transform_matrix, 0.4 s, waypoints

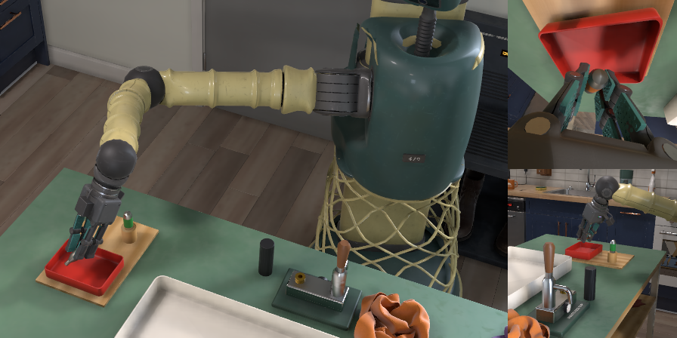R 680 -817 947, 34 -34 -87, 70 71 0, 20. Camera 1939 -402 2323, -75 -2 -66, -6 100 4
matrix: -0.621 0.704 0.345 0.680 0.615 0.710 -0.342 -0.817 -0.486 0.000 -0.874 0.947; gripper: 0.020

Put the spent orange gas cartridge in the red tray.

matrix: -0.627 0.698 0.347 0.678 0.613 0.716 -0.334 -0.809 -0.481 0.003 -0.877 0.906; gripper: 0.035
